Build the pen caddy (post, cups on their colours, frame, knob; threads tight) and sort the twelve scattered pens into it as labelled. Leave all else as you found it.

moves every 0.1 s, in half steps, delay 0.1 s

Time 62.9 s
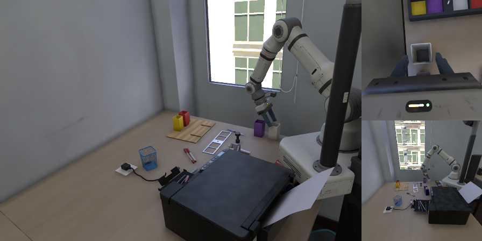C527 R609679579541587471441501419059e607552548

R421442527511500517500
R390460536513498523500
R376476543515498525500
R368490546518498527500
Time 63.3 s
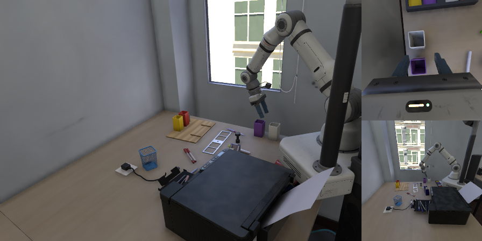C527 R595668584531592477442500419058e607545542

R366494546520498531500
R366496546522498533500
R366494548522498535500
R365494548522498535500
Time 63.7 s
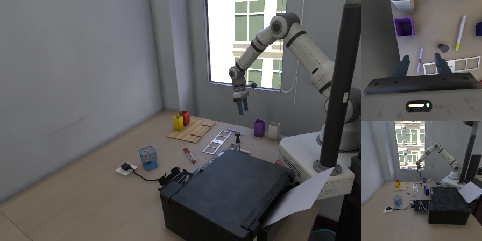C527 R568666593512599490443499418058e600547540

R365492548524498537500
R365492548524498537500
R366492548524498537500
R365492548524496537500
